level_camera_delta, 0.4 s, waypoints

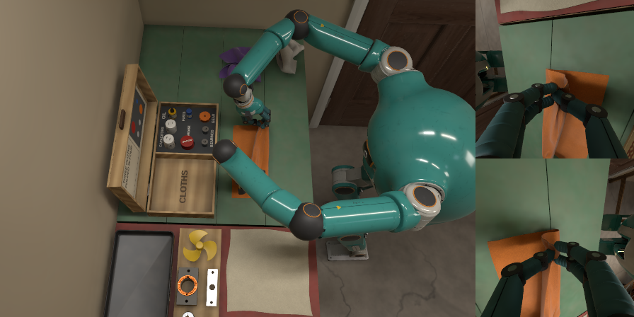R 131 1307 770, 41 91 0, 91 -41 -2, 0, tips 0 -6 143, 12 7 145, -12 6 144. L 107 1305 547, 42 91 -1, -91 42 1, 0, tips 0 5 142, 12 -5 144, -12 -7 144. Base. Camera 2126, 4 90 44, 100 -4 0

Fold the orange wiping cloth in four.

R522489498500500510500t500525483i500479488m500480489 L525487499501500510500t500475483i500519489m500521489
